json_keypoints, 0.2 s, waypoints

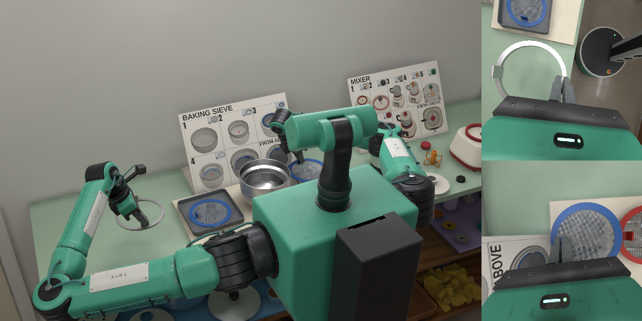R 736 -309 81, 3 -42 -91, -100 -9 1, 3. L 512 344 202, -2 -44 -90, -100 3 1, 4. Base. Camera -802 593 1314, 75 -32 -57, -41 -91 -2
{"right": {"points": [732.5, -258.5, 190.4, 747.6, -307.6, 81.4, 724.9, -309.5, 81.5]}, "left": {"points": [514.5, 396.7, 309.2, 499.9, 344.1, 201.7, 524.3, 343.4, 201.5]}, "base": [0.0, 0.0, 0.000]}

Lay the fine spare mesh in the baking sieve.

{"right": {"points": [722.6, -250.4, 221.2, 743.4, -297.2, 112.2, 724.0, -301.9, 112.3]}, "left": {"points": [514.2, 396.6, 309.5, 502.0, 343.9, 201.9, 522.0, 343.3, 201.8]}, "base": [-0.1, -0.1, 0.000]}
